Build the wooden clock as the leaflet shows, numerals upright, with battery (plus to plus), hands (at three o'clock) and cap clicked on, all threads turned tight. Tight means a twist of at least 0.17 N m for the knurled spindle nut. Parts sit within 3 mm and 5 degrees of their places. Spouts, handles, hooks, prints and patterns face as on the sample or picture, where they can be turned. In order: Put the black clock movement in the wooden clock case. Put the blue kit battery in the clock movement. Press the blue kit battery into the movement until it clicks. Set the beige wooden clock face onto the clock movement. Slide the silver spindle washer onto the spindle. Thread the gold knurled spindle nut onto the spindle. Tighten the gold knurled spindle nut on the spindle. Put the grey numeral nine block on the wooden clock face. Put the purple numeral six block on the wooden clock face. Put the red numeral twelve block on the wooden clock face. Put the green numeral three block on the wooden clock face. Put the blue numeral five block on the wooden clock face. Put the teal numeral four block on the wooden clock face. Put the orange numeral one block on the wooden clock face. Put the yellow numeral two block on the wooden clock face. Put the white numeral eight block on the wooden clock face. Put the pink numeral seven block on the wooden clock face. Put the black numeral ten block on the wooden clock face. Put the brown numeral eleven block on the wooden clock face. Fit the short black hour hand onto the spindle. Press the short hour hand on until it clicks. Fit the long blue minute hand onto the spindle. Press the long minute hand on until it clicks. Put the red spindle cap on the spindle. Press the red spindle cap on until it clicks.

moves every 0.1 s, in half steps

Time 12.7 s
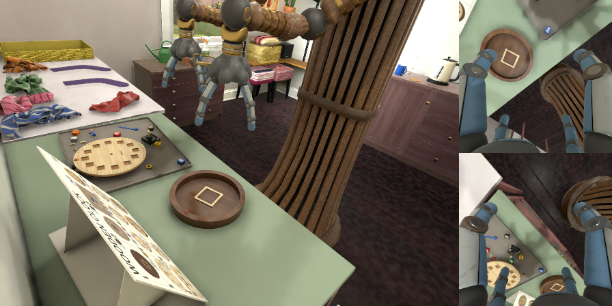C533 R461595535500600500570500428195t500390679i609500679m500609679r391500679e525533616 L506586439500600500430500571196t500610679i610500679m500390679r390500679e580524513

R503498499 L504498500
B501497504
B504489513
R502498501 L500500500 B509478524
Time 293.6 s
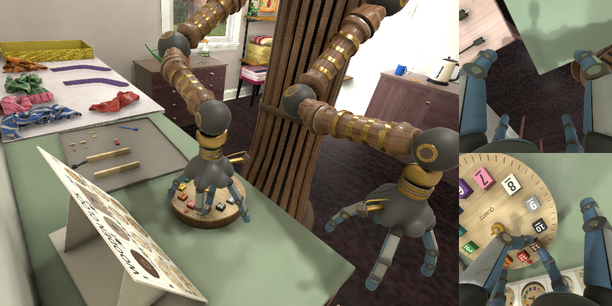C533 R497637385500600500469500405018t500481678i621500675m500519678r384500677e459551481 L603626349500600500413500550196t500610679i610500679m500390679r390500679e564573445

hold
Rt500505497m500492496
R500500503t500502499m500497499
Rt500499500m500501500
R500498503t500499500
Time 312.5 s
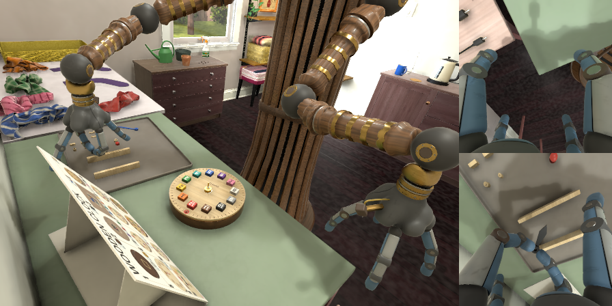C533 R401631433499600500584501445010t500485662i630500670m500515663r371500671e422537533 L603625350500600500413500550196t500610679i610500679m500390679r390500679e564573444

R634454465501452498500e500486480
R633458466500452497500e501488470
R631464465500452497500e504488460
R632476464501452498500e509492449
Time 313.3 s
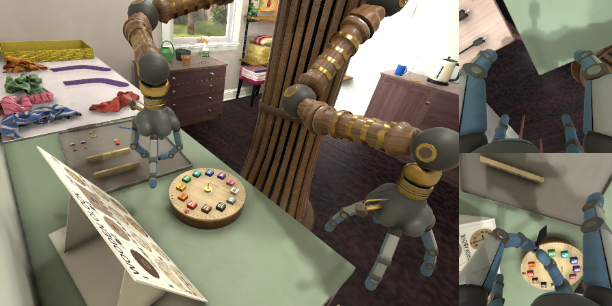C533 R459622417499600500599501517010t500485662i630500670m500515663r371500671e425533516 L603625350500600500413500550196t500610679i610500679m500390679r390500679e564573445

R630510467500454497500e536508424
R630522467498452499500e545516423
R626530469498454499500e550518423
R611528472498462499500e550516430
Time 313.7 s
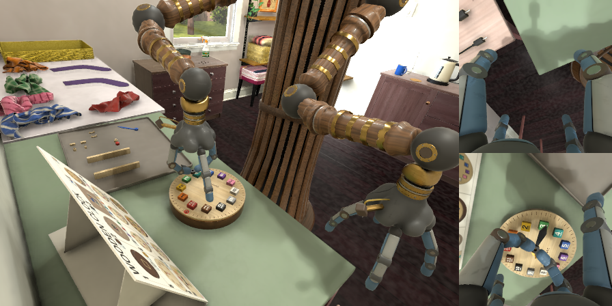C533 R487628409500600500586500550010t500485662i630500670m500515663r371500671e434535499 L603626349500600500413500550196t500610679i610500679m500390679r390500679e564573445

R587524479500470500500e543514445
R554516489500480500500e530510465
R525508494498490499500e515506484
R508500499
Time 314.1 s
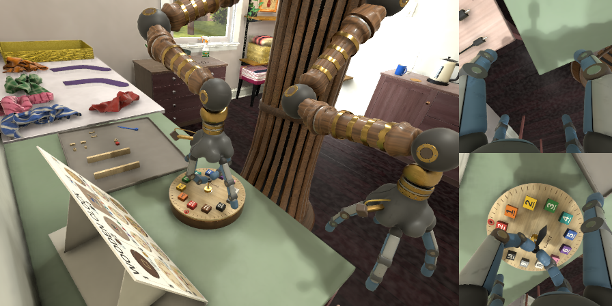C533 R497631406500600500579500561010t500485662i630500670m500515663r371500671e441537491 L603626349500600500413500550196t500610679i610500679m500390679r390500679e564573445

hold
hold
hold
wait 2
R499500502
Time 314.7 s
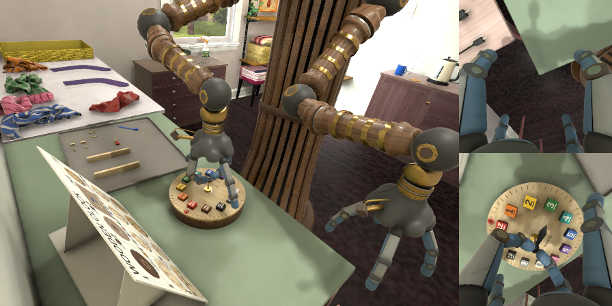C533 R497631406500600500579500561010t500485662i630500670m500515663r371500671e441537491 L603626349500600500413500550196t500610679i610500679m500390679r390500679e564573445

R498500503
hold
hold
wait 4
R500502503
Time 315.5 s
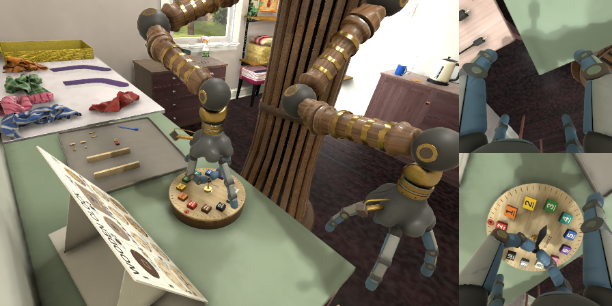C533 R497631406500600500579500561010t500485662i630500670m500515663r371500671e441537491 L603626349500600500413500550196t500610679i610500679m500390679r390500679e564573445

R500506503500498500500
R499512502
R500516503500498500500
R500518503
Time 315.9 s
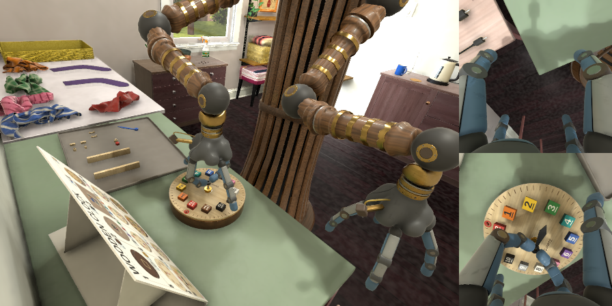C533 R497634407500600500578500562010t500485662i630500670m500515663r371500671e441538491 L603626349500600500413500550196t500610679i610500679m500390679r390500679e564573445

R502516501
R502512501
R500508503
Rt500503499m499495496
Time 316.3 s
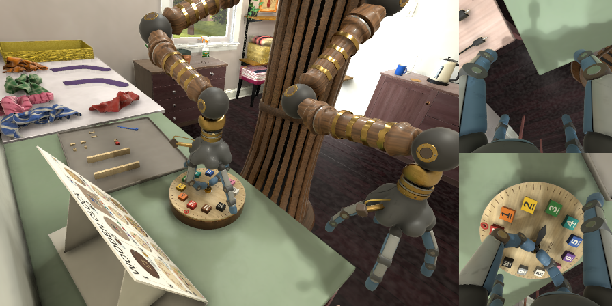C533 R497637406500600500578500562010t500485662i630500670m500515663r371500671e442540491 L603626349500600500413500550196t500610679i610500679m500390679r390500679e564573445

hold
hold
R502498501t500501499i503500498m501498499
R502496501t500500499i501500500m501500500
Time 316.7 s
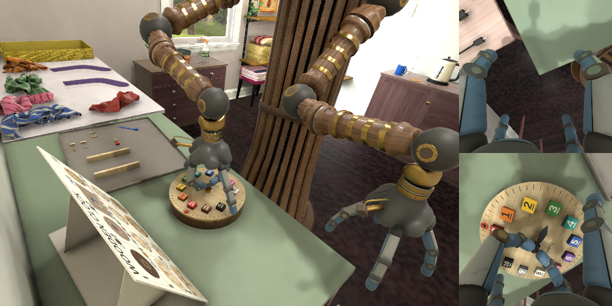C533 R497637406500600500578500562011t500485663i630500671m500515662r371500671e442540491 L603626349500600500413500550196t500610679i610500679m500390679r390500679e564573445

Rt500499499m500501500
R500496503t500499499m500502500
Rt500498500i499500500m500503500
Rt500497500i498500502m500503500
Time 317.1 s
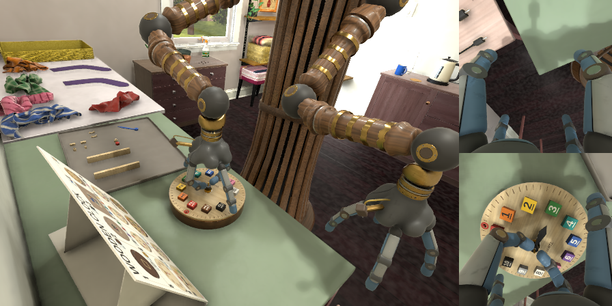C533 R497637407500600500578500562015t500483663i630500670m500518663r371500671e442540491 L603626349500600500413500550196t500610679i610500679m500390679r390500679e564573445

R502494501i502500499r496500497
R502488501i510500493r490500493
Ri512500491r487500491
Ri511500491r488500491
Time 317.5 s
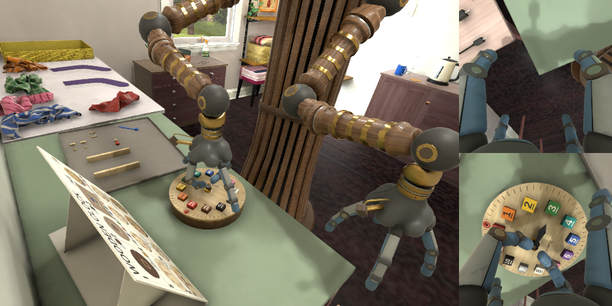C533 R497635406500600500578500562019t500481662i639500664m500519663r360500663e442539491 L603626349500600500413500550196t500610679i610500679m500390679r390500679e564573445

Ri508500493r493500494
Rr497500497
Rt500502500i505500496m500497500r496500496
Rt500501500m500499499r495500496
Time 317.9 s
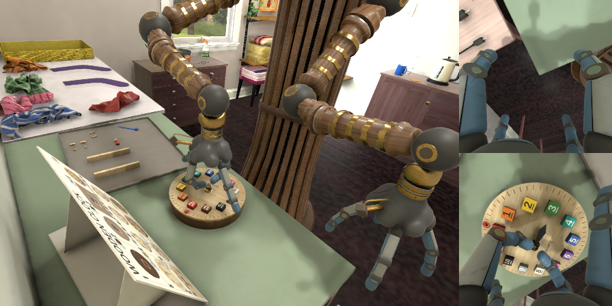C533 R497635406500600500578500562017t500482662i643500660m500518663r359500662e442539491 L603626349500600500413500550196t500610679i610500679m500390679r390500679e564573445

Rt500502498i502500498m500496497r497500497
Rt500503500i502500498m500497500r496500496
Rt500501499i499500500m500498499r498500498
Rt500502499i495500504m500496498r504500504
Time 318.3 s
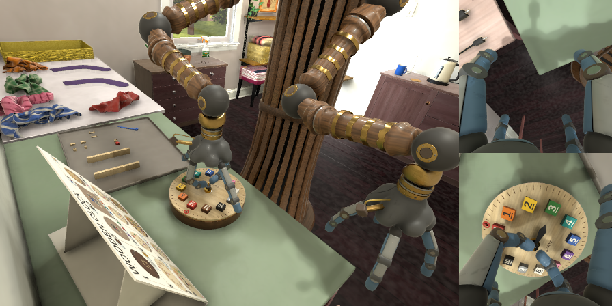C533 R497635406500600500578500562012t500484662i644500659m500515661r355500658e442539491 L603626349500600500413500550196t500610679i610500679m500390679r390500679e564573445

Rt500499501i501500499m500501501r499500499
Rt500501500i501500500m500499500r501500501
Rt500503499i495500504m500496498r503500503
Rt500499501i501500499m500501501r498500498
